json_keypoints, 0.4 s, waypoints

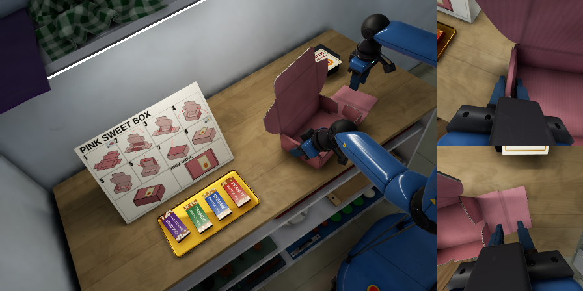R 483 -195 101, 9 -1 -100, -2 -100 0, 32. L 488 117 38, 61 9 -79, 5 -100 -8, 23. Base. Camera 82 612 927, 55 -30 -78, -66 -72 -19
{"right": {"points": [472.0, -194.1, 220.2, 483.3, -168.9, 100.5, 482.3, -220.8, 100.8]}, "left": {"points": [414.4, 106.5, 132.2, 488.9, 95.9, 36.3, 486.8, 139.0, 39.6]}, "base": [0.0, 0.0, 0.000]}

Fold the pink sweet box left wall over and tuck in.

{"right": {"points": [465.2, -279.8, 192.9, 474.5, -255.3, 72.9, 473.2, -307.1, 73.5]}, "left": {"points": [414.2, 106.4, 117.1, 488.8, 101.8, 21.9, 487.3, 133.5, 24.5]}, "base": [-0.2, 0.2, 0.001]}
